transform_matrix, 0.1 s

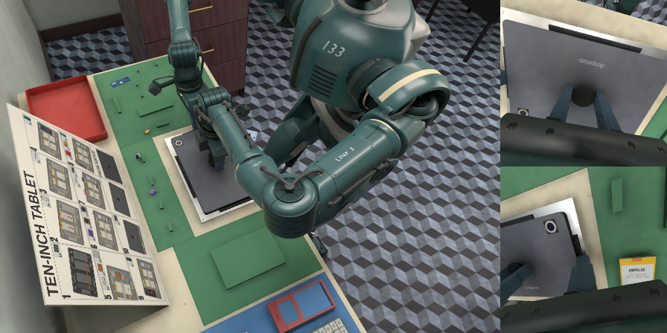R 363 -119 878, 0 22 -98, 0 -98 -22, 0. L 361 14 887, 0 0 -100, -1 100 0, 37. Base. Camera 557 536 1693, -28 -48 -83, -90 43 5
right matrix: 1.000 0.005 -0.001 0.363 0.005 -0.976 0.218 -0.119 0.000 -0.218 -0.976 0.878; gripper: 0.000
left matrix: -1.000 -0.009 0.004 0.361 -0.009 1.000 -0.003 0.014 -0.004 -0.003 -1.000 0.887; gripper: 0.037
base: 0.000 0.000 0.000

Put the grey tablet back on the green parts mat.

right matrix: 1.000 0.008 -0.002 0.362 0.008 -0.974 0.226 -0.116 0.000 -0.226 -0.974 0.877
left matrix: -1.000 -0.009 0.005 0.361 -0.009 1.000 -0.006 0.014 -0.005 -0.006 -1.000 0.891; gripper: 0.027
